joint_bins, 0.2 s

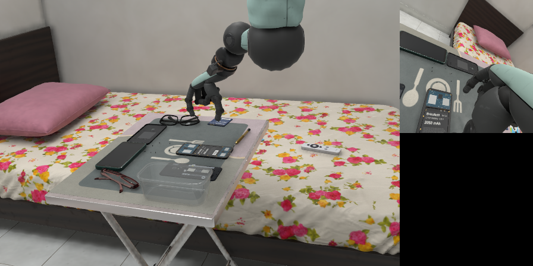R joints -6 -1 90 -49 -53 -3, 366 189 105, 0 -2 -100, 55 83 -1, 46, tips 15 5 122, 24 88 124, 5 44 75, -11 40 66, -27 38 60. Torso joints 278. Base. Camera -760 -7 521, 91 17 -38, 16 -98 -6

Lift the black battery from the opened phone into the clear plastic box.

140 141 89 108 138 89 120 128 128 128 128 128 128 128 128 128 128 128 128 128 128 128 128 128 128 128
